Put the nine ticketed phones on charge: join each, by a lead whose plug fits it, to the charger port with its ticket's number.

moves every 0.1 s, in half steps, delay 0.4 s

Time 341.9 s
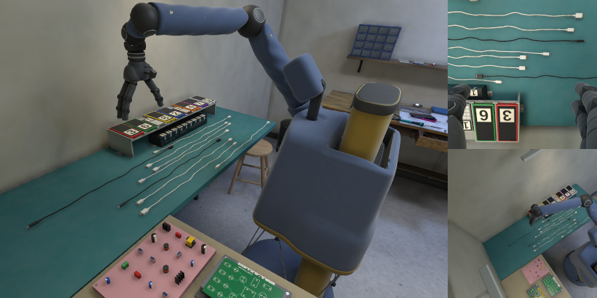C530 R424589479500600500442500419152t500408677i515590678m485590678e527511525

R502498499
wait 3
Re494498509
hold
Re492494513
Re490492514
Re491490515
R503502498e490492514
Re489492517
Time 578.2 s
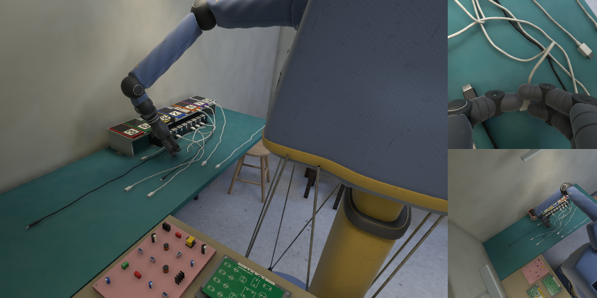C530 R448653506545589511543489410000t500490656i515503656m485519664e481507541

R495492488494492508500
R489492478491486514500e510480513
R483494470489480517500e508480512
R478496461485474518500
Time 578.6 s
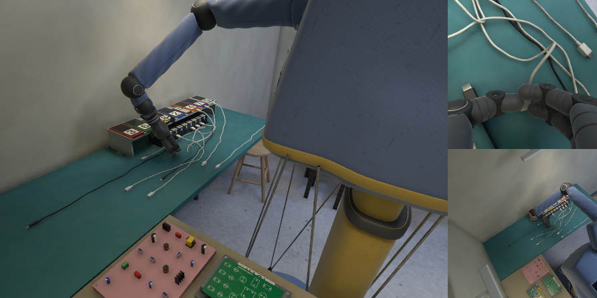C530 R448653506544589511544489411000t500491655i515503656m485518665e481506541

R475498456482472522500t500506499i500498500m500481488
R470498455479474522500
R470500452479474519500
R470502455480476517500
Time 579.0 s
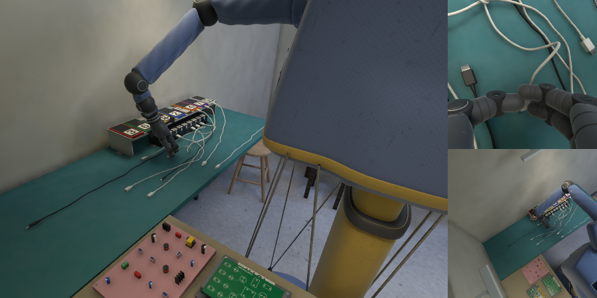C530 R444652500532594508559487420000t500492654i515503655m485518665e483502544

R473504457482480516500
R477506465484484513500
R483506473488488508500
R490506481493492505500
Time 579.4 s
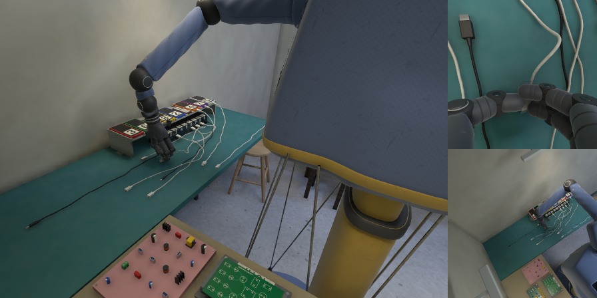C530 R437653491519598500574486434000t500491655i515503656m485518665e485502547

R496506489
hold
Rt500505498m500480486
hold
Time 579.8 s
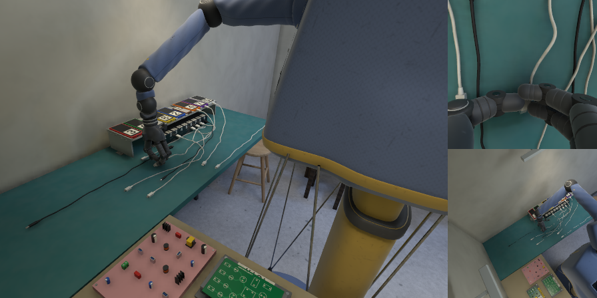C530 R433655484511599492582486444000t500491655i515503656m485518665e487504549

hold
R500498497
hold
R500500497
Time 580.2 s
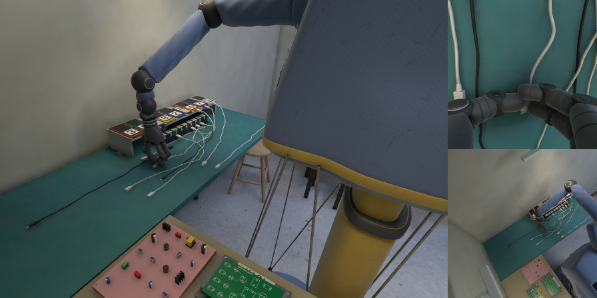C530 R432655483511599491582486445000t500491655i515503656m485518665e487505549

hold
hold
Rt500504499m500485490
Rt500501500i500499500m500495497
Rt500499500i500501500m500501500
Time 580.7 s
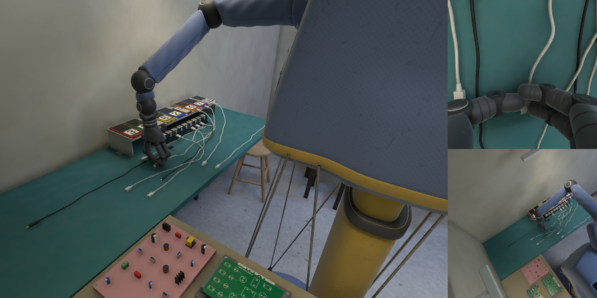C530 R432655483511599491582486445000t500491655i515503656m485518665e487505549

Rt500498500i500502500m500503500
Rt500497500i500504500m500504500
Rt500495500i500505500m500505500
Rt500490501i500514502m500505497
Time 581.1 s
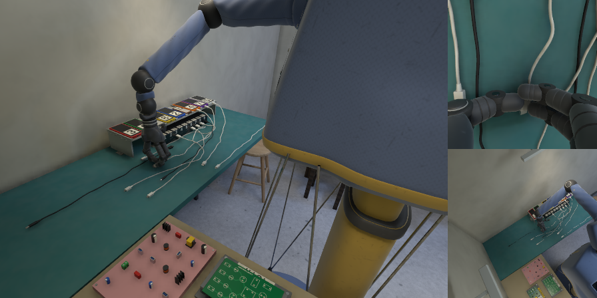C530 R432656483511599491582486445000t500490656i515503656m485518665e487505549

Rt500491502i500514503m500502496
Rt500493502m500500496
Rt500496502i500506502m500498498
hold
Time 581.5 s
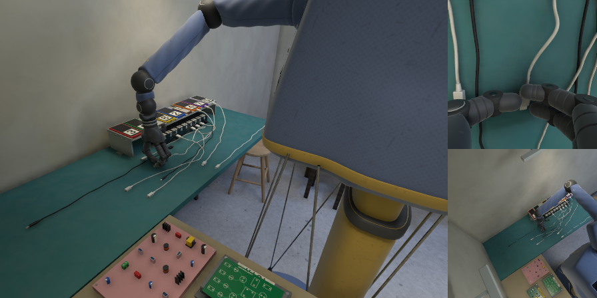C530 R432656483511599491582486445006t500486656i515507656m485522665e487505549

hold
hold
R500496497
hold
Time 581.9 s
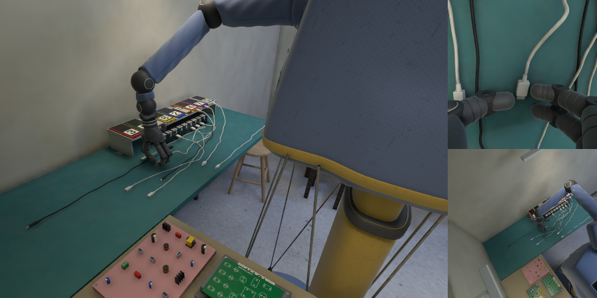C530 R432656483511599491582486445021t500478658i515520659m485523661e487505549

R501496498
R501494498
R503488497503502503500e500488500
R501480496505502507500
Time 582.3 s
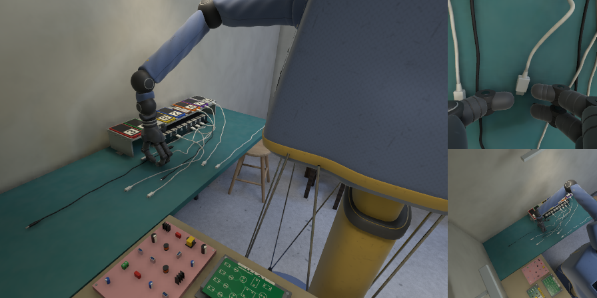C530 R432655483511599491582486445022t500477658i515521660m485522661e487505549

R501474496510502510500
R503472497511502512500
R503478497508502509500
R503484497506502508500
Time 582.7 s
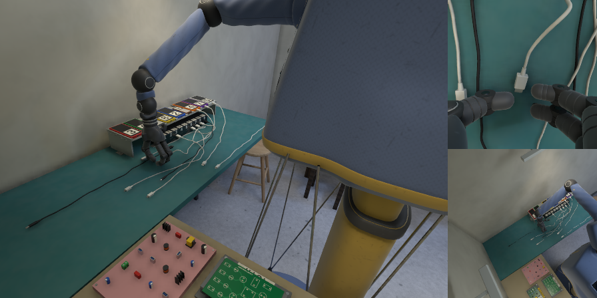C530 R432653483508599493582489444022t500477658i515521660m485522661e487502549

R501490496
R500494497
hold
hold
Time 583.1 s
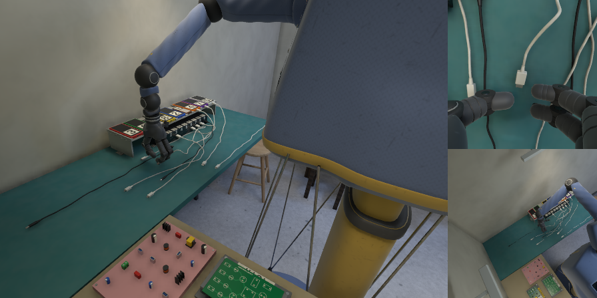C530 R432649483502600499582498442022t500477658i515521660m485522661e487499550

Rt500505505i500494502m500494502
Rt500505506
Rt500506505i500494502m500494502
Rt500507502i500494502m500494502
Ri500494502m500494502
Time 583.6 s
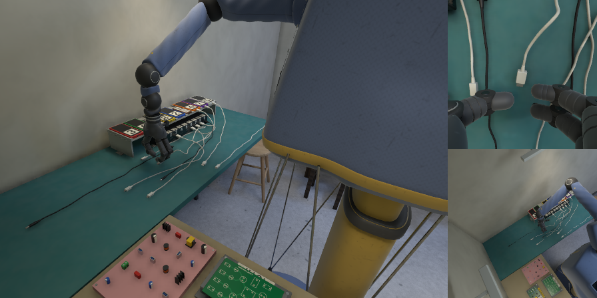C530 R432649483500600500581500442020t500478659i515520660m485521661e487498550

Rt500504501i500494502m500494502
Rt500501501i500494501m500495502
Rt500500501i500494501m500498502
Rt500499502i500497502m500500503
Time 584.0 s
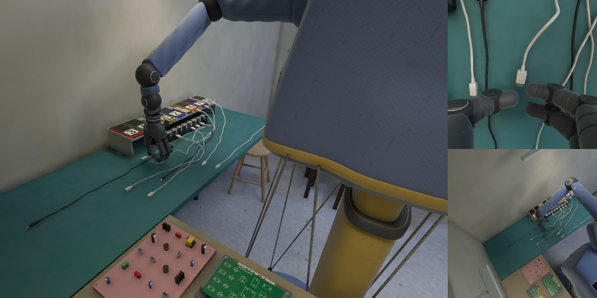C530 R432649483500600500581500442005t500486665i515513663m485514664e487498550

Ri500499502m500502503
Ri500501503m500503503
Ri500502503m500503503
R501498498t500506491i500500493m500495491
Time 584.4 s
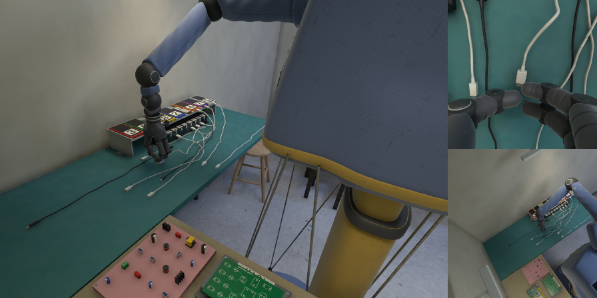C530 R432649483500600500581500442000t500487666i515507665m485510666e487498550

R503500503500500503500t500497491i500509494m500504493
R506504505499502507500t500490494i500515495m500511494
R511508512498506512500i500513498m500511497
R514510517499506514500
R516510518497506516500t500498499
R516510518497508516500t500500499
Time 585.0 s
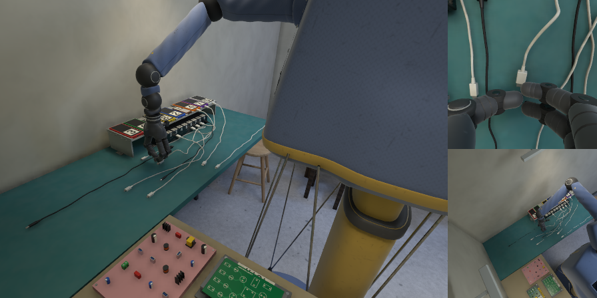C530 R432649484499600500581501442001t500487659i515510662m485511662e489499552

R513508513497506513500
R506504508498504509500
R503500503
hold
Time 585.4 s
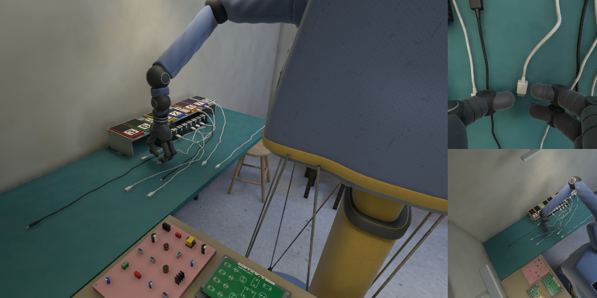C530 R435652488488599499578509438020t500478659i515520660m485520660e498502561

hold
R500500497509494495500e474490478
R498500499516490490500
R495500496523486485500e448512447
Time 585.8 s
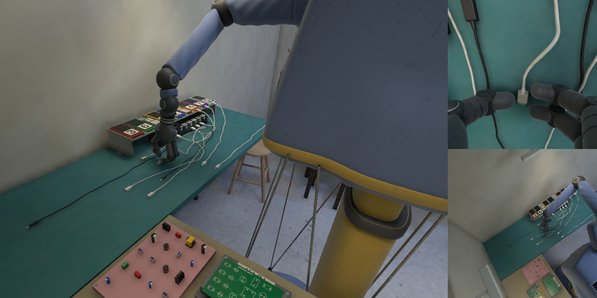C530 R436653490483598498576512436020t500478658i515521660m485520660e501503563

R498504496527484480500e443524437
R500508497527484480500
R497504497521486484500
R500502497515492489500
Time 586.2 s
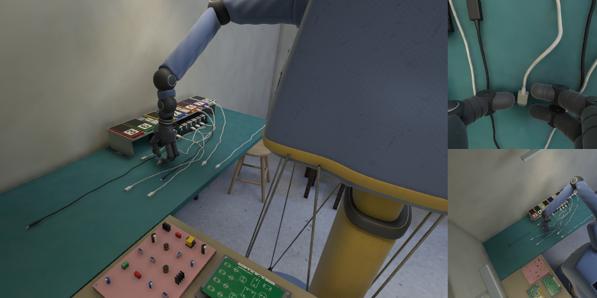C530 R436653490488599505579513441020t500478658i515521660m485520660e493502556

R501502498508496494500
R501500498505498497500
hold
hold
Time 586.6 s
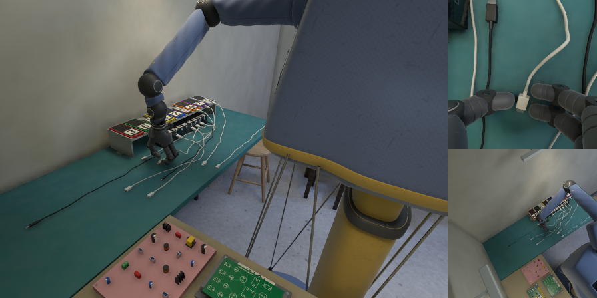C530 R435655490499598520587511452020t500478658i515521660m485520660e482504543

hold
Rt500504500i500496500m500496500
Rt500505500i500495500m500495500
Ri500495500m500495500
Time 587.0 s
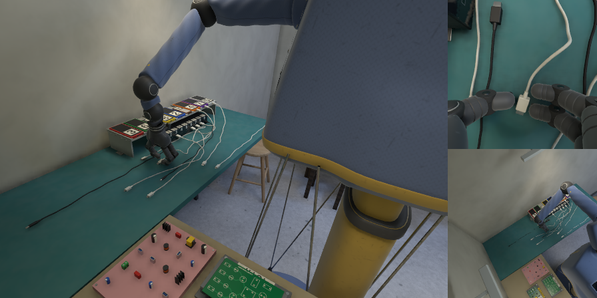C530 R436655491501597523588510453020t500478658i515521660m485520660e481504541

Rt500503500i500495500m500495500
Rt500503500i500495500m500495500
Rt500503500i500495500m500495500
Rt500498500i500495500m500500499
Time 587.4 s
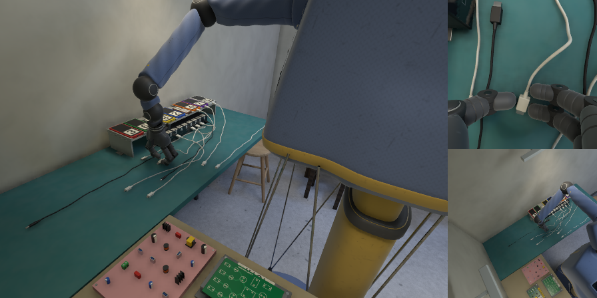C530 R436655490501597523588510453013t500482658i515517660m485517660e480504541

Ri500495500
Ri500495500
Ri500495500
Ri500495500
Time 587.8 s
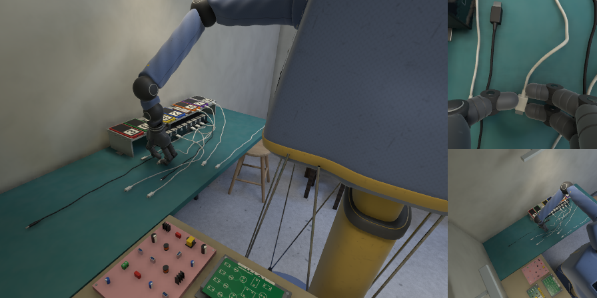C530 R436655490501597523588510453008t500483659i515512660m485514661e480504541

Rt500504499i500499499m500498500
Rt500508496i500496497m500495498
Rt500512494i500494495m500491496
Rt500511494i500493496m500490495
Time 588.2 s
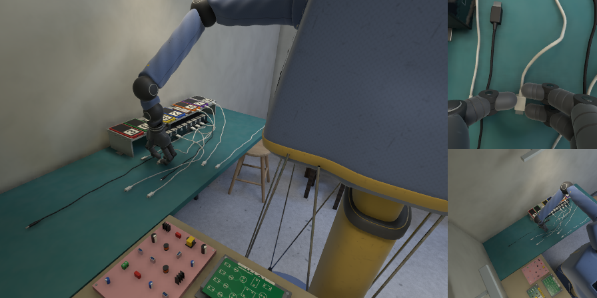C530 R436655490501597523588510453007t500481659i515507660m485514660e480504541

hold
Rt500510495i500497499m500487494
Ri500498499m500487493
Rt500511495i500498499
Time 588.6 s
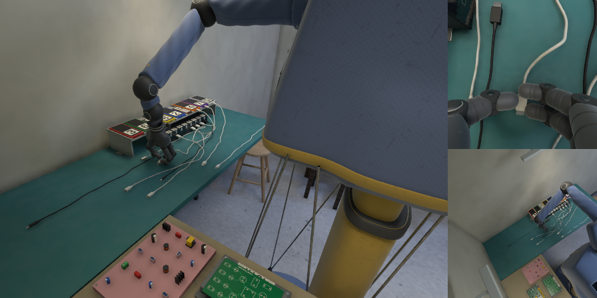C530 R436655491501597523588510453002t500484658i515503658m485515661e480504541

hold
R501498498
Ri500497499m500485492
hold
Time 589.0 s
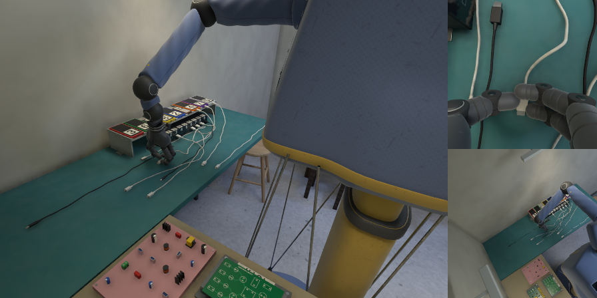C530 R436655490501597523588510453000t500485658i515499656m485516661e481504541

hold
R501498498494502501500t500505497i500499499m500492496
R501500498490506502500t500500499i500501500m500499500
R503502500486508504500t500498500i500502500m500502500
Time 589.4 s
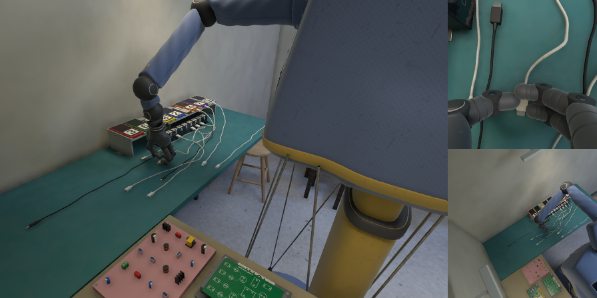C530 R436655491501597523588510453000t500486659i515499656m485516662e481504541

R503502500483510504500t500497500i500503500m500503500
R500502500486508504500t500498500
R500500497490506502500t500501500i500504500
Ri500510502m500497499
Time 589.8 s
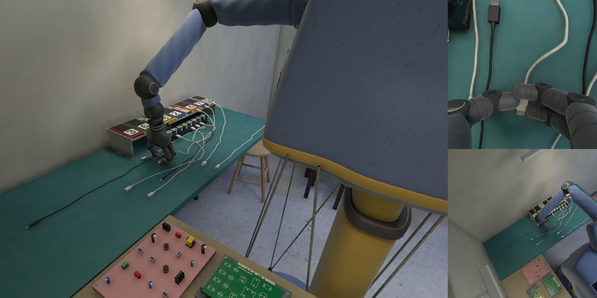C530 R436655491501598519587509451000t500485659i515499657m485516662e483504544

R501498498i500510503m500495499
Rt500501500i500509503
Rm500497499
hold
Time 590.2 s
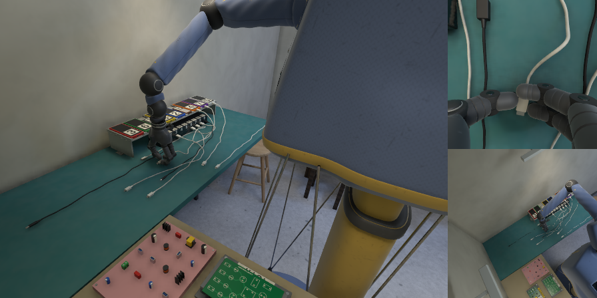C530 R436656490499600509583506445005t500483659i515502657m485518662e489506551

Rm500497498
Rt500502499
hold
Rm500497498
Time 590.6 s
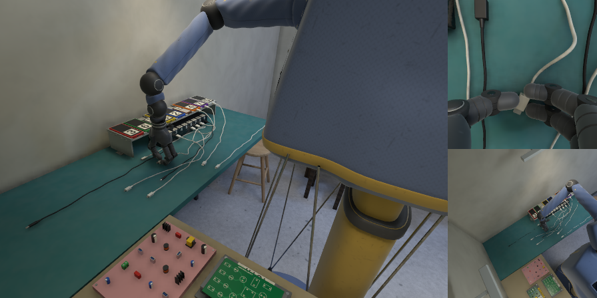C530 R436656491499600509583506445007t500484659i515512659m485515661e490506552

Rm500496498
hold
Rt500503498
R503498497497502503500m500495498
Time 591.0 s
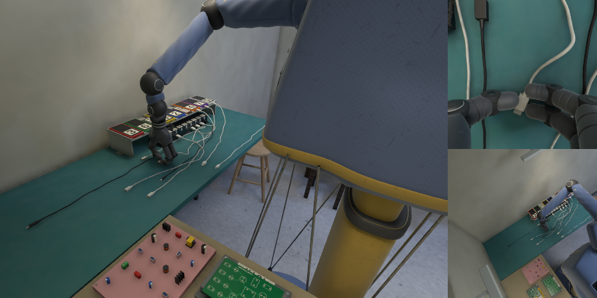C530 R436656491499600509583506445007t500484659i515512660m485515661e490506552

R504500498495506509500
R504500498494514511500
R505500497492524509500t500504498m500494497
R504500495494530508500
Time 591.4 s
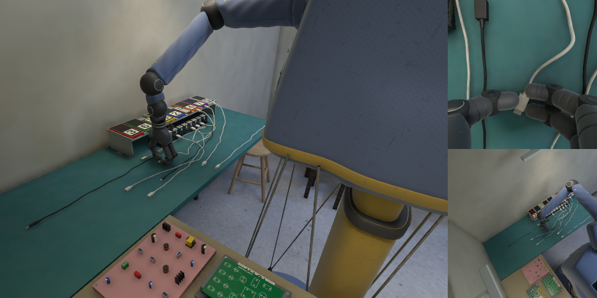C530 R436656491499600509583506445007t500484659i515512660m485515661e490506552

R505500494498530506500e514516511
R504500493499528504500m500494497e508510506
R504500493499526504500t500504497
R502498494499518504500t500505497
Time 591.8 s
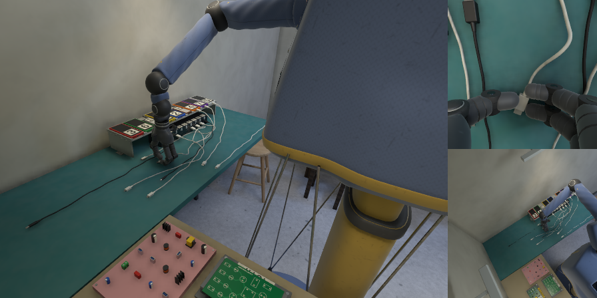C530 R436657490493600504574508433007t500484659i515512659m485515661e496510559

R503498497500508503500m500493497
hold
hold
hold
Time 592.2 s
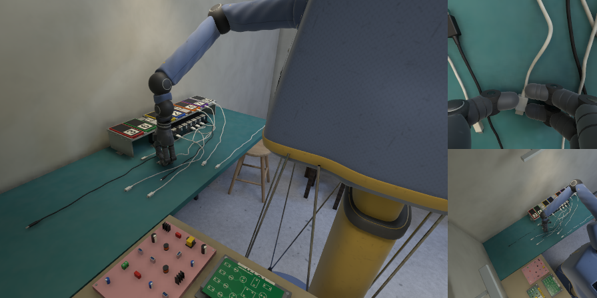C530 R437657490490599505560510420007t500484659i515513660m485515661e497511559

R501500496500502503500t500506497
R501502496498506506500
R503502497495508509500t500506496m500492496
R504502498497508510500
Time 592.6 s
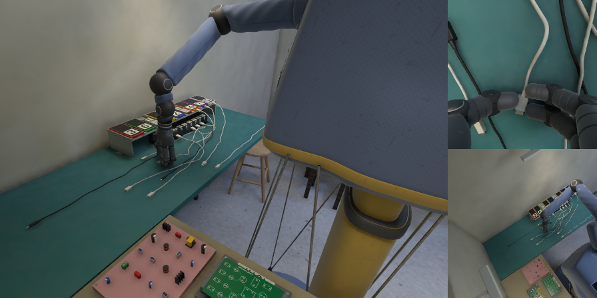C530 R437657490489599505557510418007t500484659i515513660m485515661e498512560

Rt500507496
hold
Rm500491496
hold
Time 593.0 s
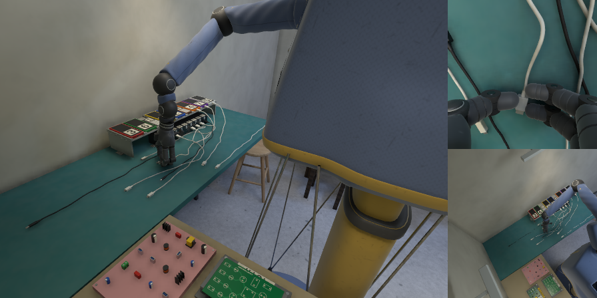C530 R437657489484599504552511415007t500484659i515513660m485515661e500513562

Rt500504498i500496500m500495498
R501502498499502502500t500502499i500495500m500498499
R501502498500504503500t500501499m500499499
Rt500503499i500499499m500498499
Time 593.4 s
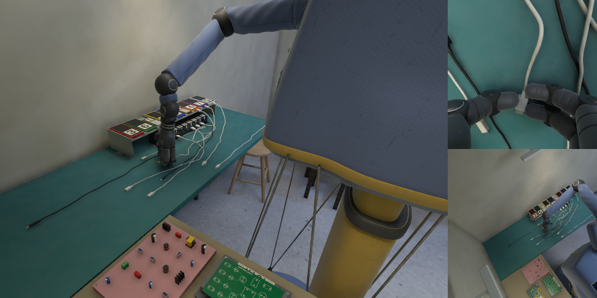C530 R437657489483598504551512415007t500484659i515513660m485515661e502514563

Rt500507496i500496497m500494497
Rt500512494i500492496m500491496
Rt500513493i500491495m500489495
hold
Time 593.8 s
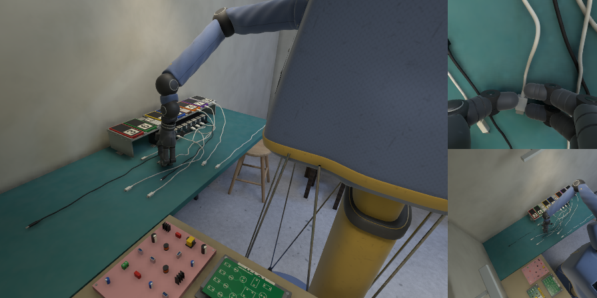C530 R437657489482598504550512414007t500483659i515511660m485514660e502514563

hold
R500502497500502500500t500517489i500487492m500486492
R500502497502506501500t500518489m500485492
Ri500486492
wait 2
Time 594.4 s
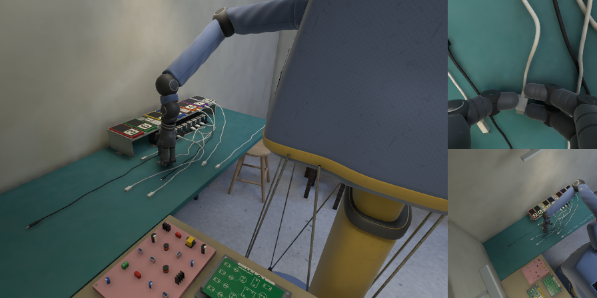C530 R437657489482598504549512414007t500484659i515511660m485515660e502514563

R501490498t500517490i500487493
R503478500500504500500t500516490i500488493m500486493
R509464505500514500500t500515491i500488493m500486493
R517456511500524500500
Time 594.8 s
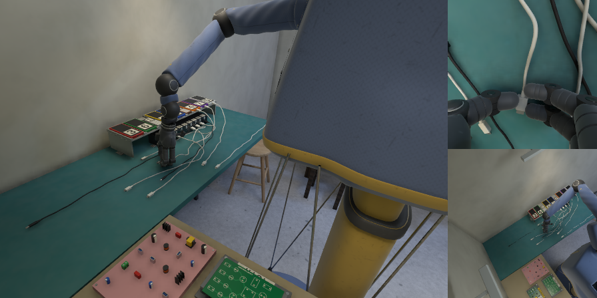C530 R437657489482598505547513413006t500484659i515511660m485515660e502515563

R527456517500534500500m500486493e516480516
R536460522500544500500t500514492i500490494e519482518
R544468531498552499500e528488523
R552474543498556499500e538494529
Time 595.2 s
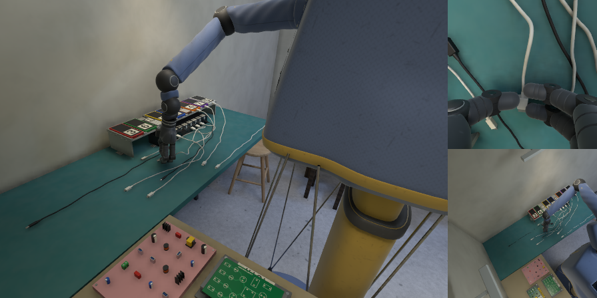C530 R439652490482598506541513410006t500485659i515510660m485516661e503512564

R559482554500556500500e548494537
R563488565500552500500
R561492579500548497500
R558498592500542497500
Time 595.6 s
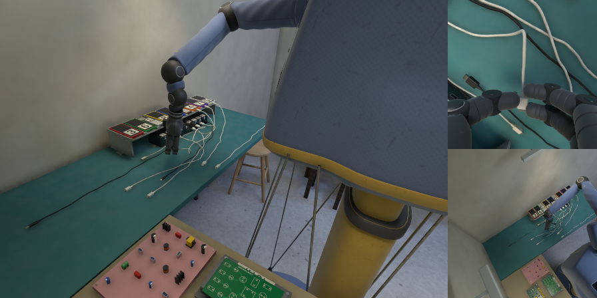C530 R449643499485598511501511401005t500485659i515510660m485516662e510508571

R545502602500534500500e588496547
R532506609501526498500e582492542
R507512604501518498500e562498528
R486518592500510500500e546504520
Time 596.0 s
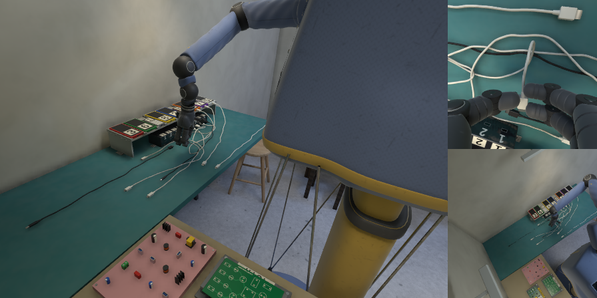C530 R461642514490598515468511406005t500485659i515510660m485516662e521507578

R473516574502504501500e524506509
R471514554e509510502
R475508534e498504499
R482506519e500506500
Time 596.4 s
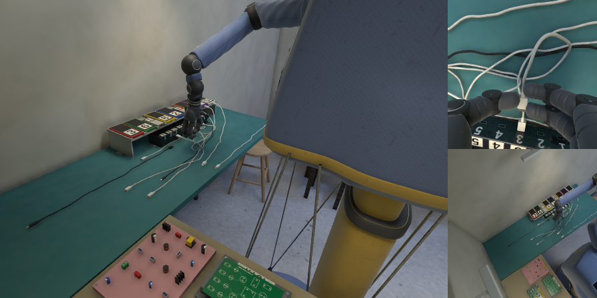C530 R466645537493599516452511413005t500485660i515510660m485516662e538506587

hold
R498498499
hold
hold
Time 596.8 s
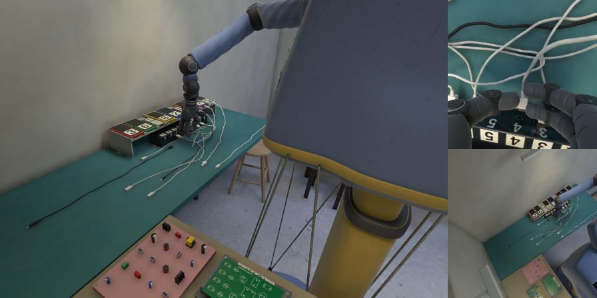C530 R459648549493598516451511414005t500485660i515510660m485515662e541507588

hold
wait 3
R501496496
hold
hold
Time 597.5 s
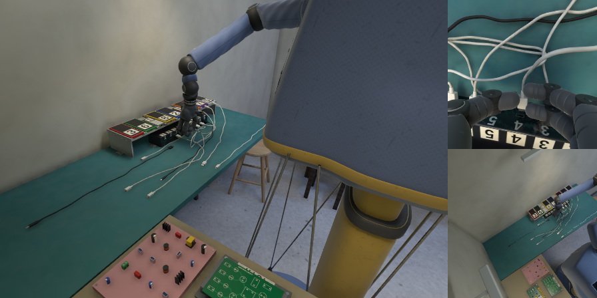C530 R459648550493598516451511414005t500485660i515510660m485515662e541507588

hold
R498500499503502505500
R497504500505504509500
R499506502509506515500
R499504502510508519500
R499504502509506515500
R498504499505504509500
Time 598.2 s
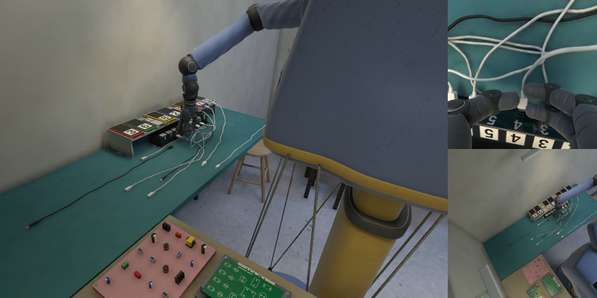C530 R459649549491598517450511414005t500485660i515510660m485515662e541507588

R498500499503502505500
hold
hold
hold
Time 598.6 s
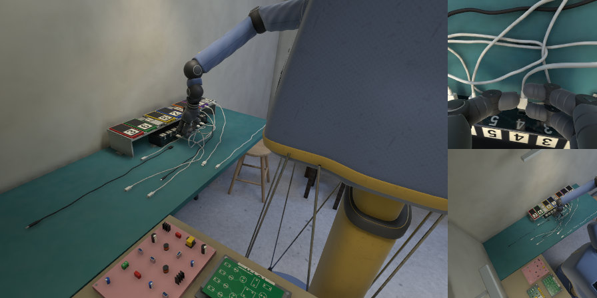C530 R458650550481595524445510417005t500485660i515510660m485515662e545511589

hold
R498496499
R496496502
R494498501
R494500501
